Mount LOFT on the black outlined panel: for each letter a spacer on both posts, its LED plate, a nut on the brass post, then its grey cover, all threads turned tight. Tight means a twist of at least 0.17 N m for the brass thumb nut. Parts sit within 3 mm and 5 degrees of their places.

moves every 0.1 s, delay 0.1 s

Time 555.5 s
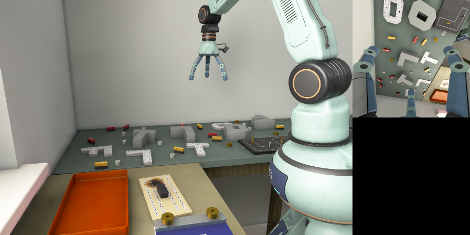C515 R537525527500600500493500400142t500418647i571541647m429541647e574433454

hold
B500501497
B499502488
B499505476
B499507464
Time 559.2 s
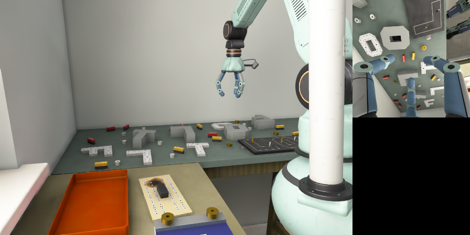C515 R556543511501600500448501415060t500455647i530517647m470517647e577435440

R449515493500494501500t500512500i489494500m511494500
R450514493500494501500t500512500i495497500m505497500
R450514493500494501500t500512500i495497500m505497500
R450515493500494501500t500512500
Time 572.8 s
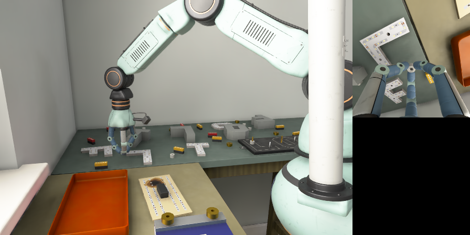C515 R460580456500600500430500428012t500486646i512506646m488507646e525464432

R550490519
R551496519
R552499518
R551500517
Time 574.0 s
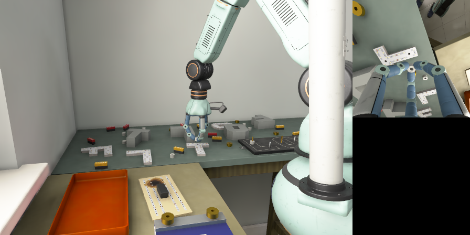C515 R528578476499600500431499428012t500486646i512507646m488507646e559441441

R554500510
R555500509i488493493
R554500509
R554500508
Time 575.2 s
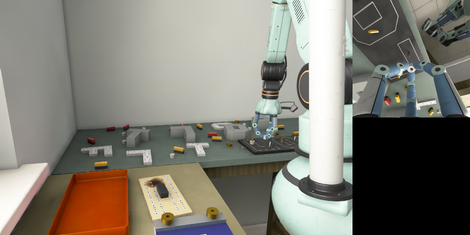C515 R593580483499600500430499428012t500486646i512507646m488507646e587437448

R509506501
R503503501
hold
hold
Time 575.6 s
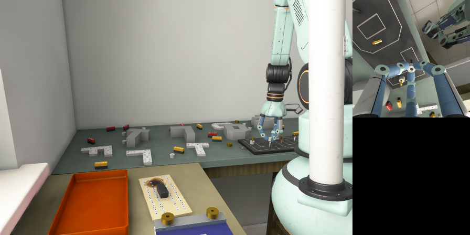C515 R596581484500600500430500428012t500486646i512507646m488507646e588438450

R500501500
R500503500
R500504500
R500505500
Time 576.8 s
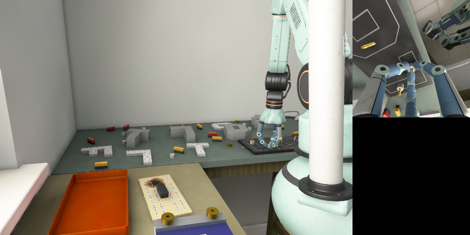C515 R596589484500600500430500428012t500486646i512507646m488507646e588443457

hold
R500499500t500507497i490496495m510495495
R500498500t500502499i497498498m503498498
R500496500t500499500i501500500m499500500
R499493500t500497500i503501500m497502500
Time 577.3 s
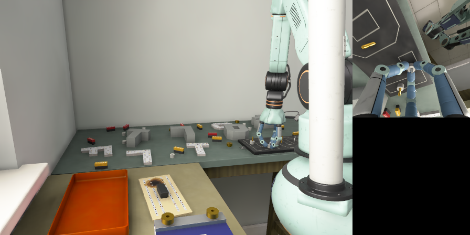C515 R596588484500600500431500428014t500485646i513507646m486507646e588443456

R491489499500499500500t500495500i504502500m496502500
R481488498t500484500i515509500m487508500
R469491497500497500500t500484500i514509500
R458494497500496500500t500489500i510506500
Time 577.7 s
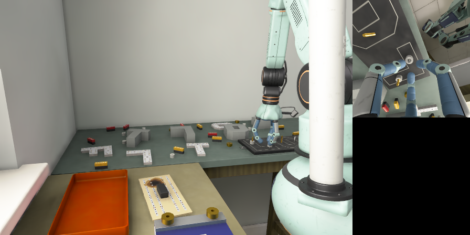C515 R588583483500600500432500426040t500471646i524514646m477513646e584440451

R451497496500496500500t500497500i503502500
R448498496500496501500t500501500
R447499496500496501500
R447500496500496501500
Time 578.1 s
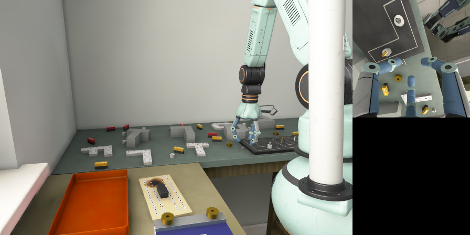C515 R566582482501600500437501422047t500468646i528516646m473515646e573440447

R448500496500495501500
R448500496500495501500
R447500496500496501500
R448500495499496501500
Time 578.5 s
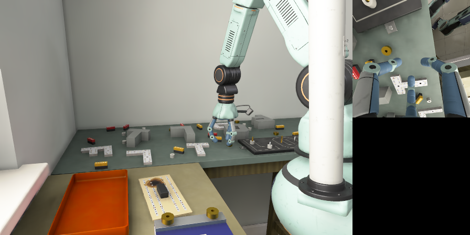C515 R543582480501600501442501418047t500468646i528516646m473516646e563442445

R448500495499495501500
R448500496500496501500
R448500496500496501500
R448500496500495501500
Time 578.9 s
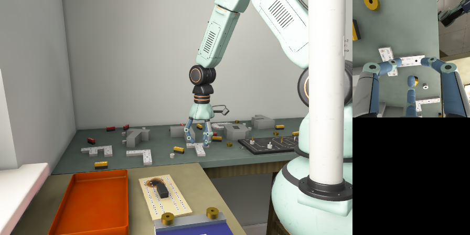C515 R520582478500600500448501415047t500468646i528516646m473516646e553446444

R447500496500495500500
R448500496500496500500
R448500496500496501500
R448500496500496501500
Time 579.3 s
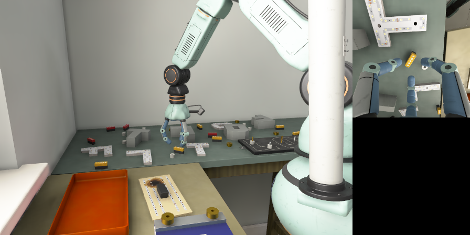C515 R497582477501600501454501411047t500468646i528516646m473516646e542453443

R448500496500495501500
R447501496500495501500
R448502496500496501500
R449503496500496501500
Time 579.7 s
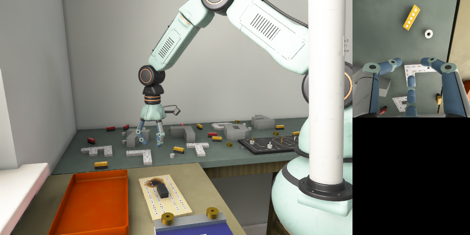C515 R474583475501600500460501409047t500468646i528516646m473516646e531463442

R457506496500496501500
R466508497500497501500
R480508499
R490508499
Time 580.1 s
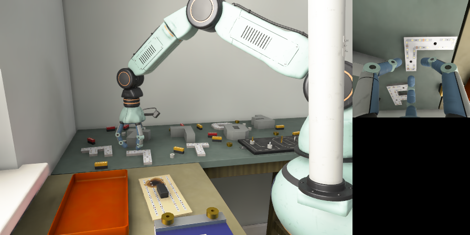C515 R459586474500600500464500407047t500468646i528516646m473516646e523473441

R496505500
R499501500500499500500
R500500500
R500500500500500500500
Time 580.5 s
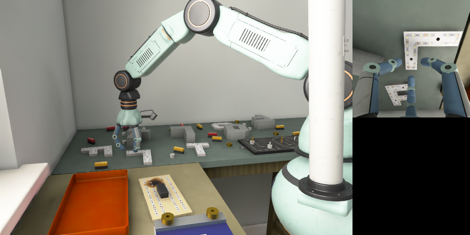C515 R458587474500600500464500407047t500468646i528516646m473516646e523475441

R500502500
R501508500
R501513500
R500512501
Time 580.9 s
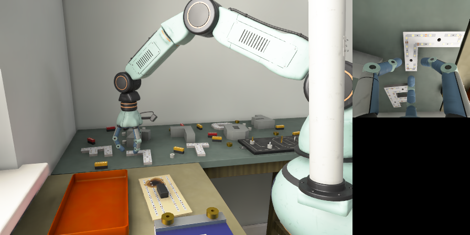C515 R459590474500600500464500407047t500468646i528516646m473516646e522476442

R499508501
R500504500
hold
Rm500500501
Ri500500501
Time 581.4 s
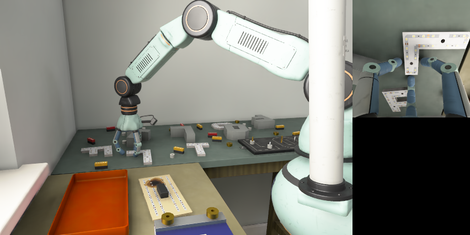C515 R458592474500600500464500407047t500468646i527516646m473515646e521478442

Rt500505501i496498501m504498501
Rt500501500i498499500m502499500
Rt500505499i493496498m508496498
Rt500509497i487493495m513493495
Rt500510497i487493495m513493495
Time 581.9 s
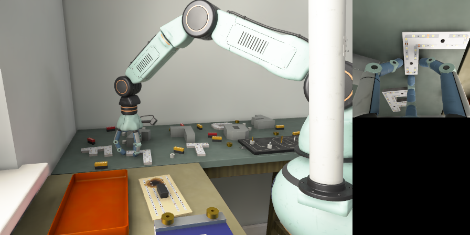C515 R458592474500600500464500407033t500474645i521512645m480512645e521478442

Rt500508497
Rt500508498i492494497
hold
R500498500m508495497
R500493500
R501487500500501500500
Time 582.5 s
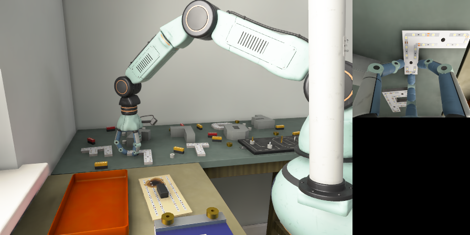C515 R458591474500600500464501407030t500476646i520512645m482511645e522477442

R506479501500504500500
R513472502500509500500
R527471505500517500500
R541475507500526500500
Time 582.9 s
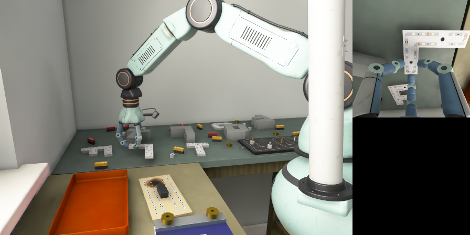C515 R462582475500600501455501411029t500476646i520512645m482510645e528467441

R550482508499531500500i491493496m506496498
R552490509499533499500
R553496508500534499500
R553499507500534499500
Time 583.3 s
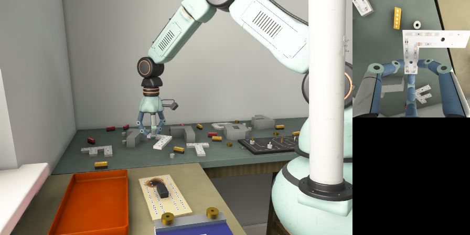C515 R484575478500600500419500441029t500476646i520512645m482510645e541454441

R553500507500534499500
R553500507500534499500
R553500506500534500500
R554500506499534500500
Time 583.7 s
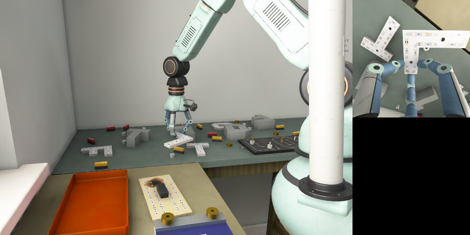C515 R507575481500600501401500489029t500476646i520511645m482510645e552446442

R554500505499534499500
R553500505500534499500
R554500504500534499500
R555500504500535499500
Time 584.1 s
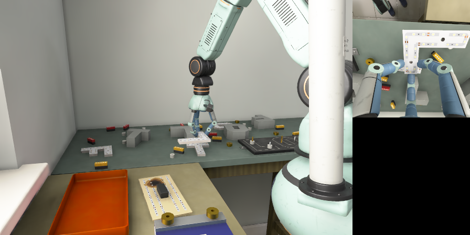C515 R531575483499600500408499539029t500476646i520511645m482510645e563440442

R555500504500534499500
R554499503500534499500
R553500502500534499500t500508497i492492496m507497497
R554500502500535500500
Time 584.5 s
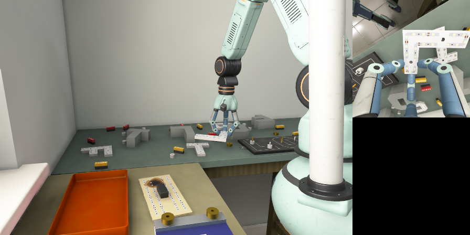C515 R555575484500600500440500580029t500476646i520511645m482510645e573437442

R554500502500534500500
R554500502500534499500
R554501502500534499500
R552503501500533499500
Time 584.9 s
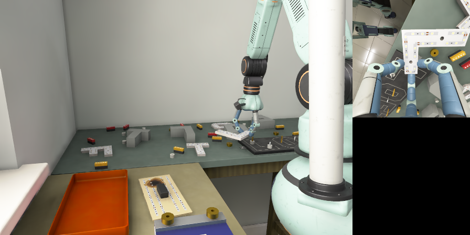C515 R578575484499600500488500599029t500476646i520511645m483511645e582435443

R545504500500528499500m505496498
R536505500499522499500
R523506500500515499500
R513507500500508499500
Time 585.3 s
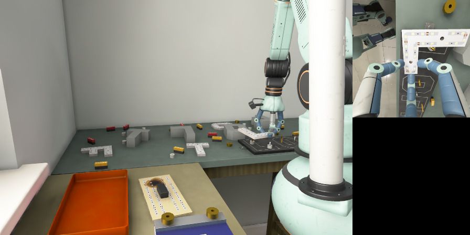C515 R596577484500600500527500596029t500476646i520511645m482510645e589436446

R505504500500503499500
R501501501
hold
hold
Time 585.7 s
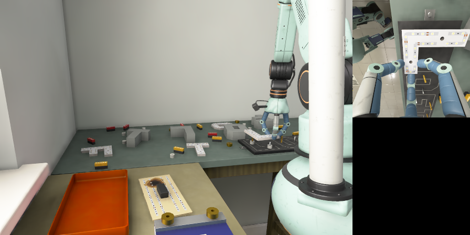C515 R599578484500600500532500595029t500476646i520511645m482510645e589437447

R502501500500500502500
R503502501500500504500
R503504501
R501506501500500501500
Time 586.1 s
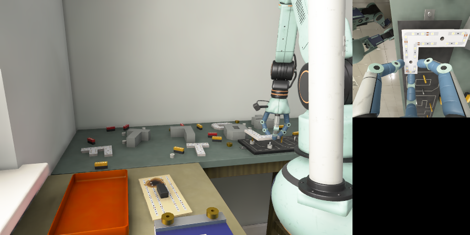C515 R599579484497600500532501595029t500476646i520511645m482510645e591438449

R500506500
R500505500
R500505500
R500505500
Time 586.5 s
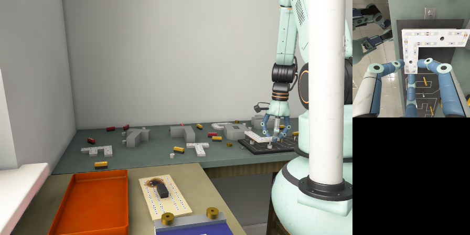C515 R599581484497600500532501595029t500476646i520511645m482510645e591439451

R500505500
R500505500
R500507500
R500508500
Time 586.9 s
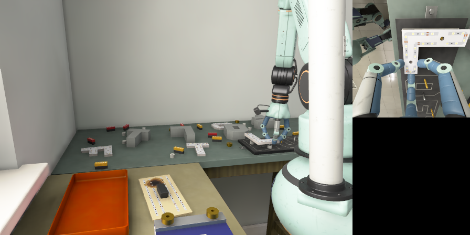C515 R600584485497600500532501595029t500476646i520511645m482510645e591441453

R500506500
Rt501509496i491493495m504496498
hold
hold
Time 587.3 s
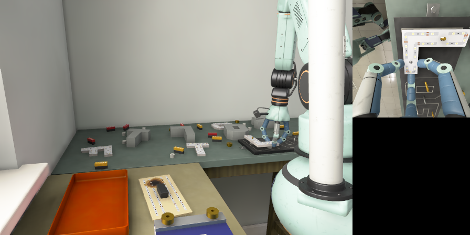C515 R600586484497600500532501595029t500476646i520511645m482510645e591442455

R500499500t500506498i493494497m503497499
R500498500t500502499i498498499m501499499
R500495500t500499500i501500500m499501500
R500493500t500497500i503502500m497502500
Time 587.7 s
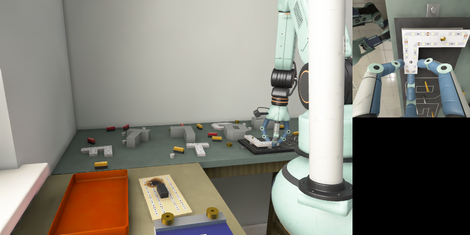C515 R599585484497600500532501595031t500475646i521511645m482510645e591441454

R500491500t500495500i504502500m496503500
R500490500t500494500i505503500m493504501
Rt500496501i504503501
R500498500i503502501m495503501
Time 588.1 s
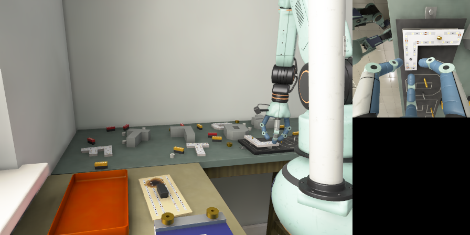C515 R599581484497600500532501595042t500469646i525514646m476514646e591439450

hold
hold
R498495501500496500500t500505500i496498501m503498501
R495490501500491500500i496498500
